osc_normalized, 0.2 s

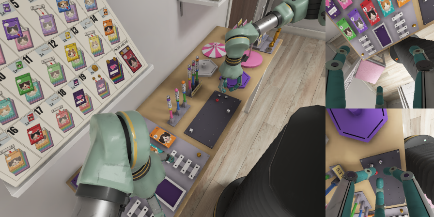R 455 -283 77, 0 1 -100, -70 71 1, 21, tips 0 -19 147, 16 9 147, -16 9 147. L 420 269 257, 0 0 -100, 0 -100 0, 142, tips 0 82 147, 71 -41 147, -71 -41 147. Camera 282 303 699, 45 -42 -79, -79 -59 -14

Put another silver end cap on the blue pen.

[-0.008, -0.013, -0.095, -0.013, -0.004, 0.220, 0.70, 0.000, 0.000, 0.000, 0.000, 0.000, 0.000, 0.000, 0.000, 0.000, 0.000, 0.000, 0.000, 0.000, 0.000, 0.000, -1.00, 0.000, 0.000, 0.000, 0.000, 0.000, 0.000, 0.000, 0.000, 0.000]
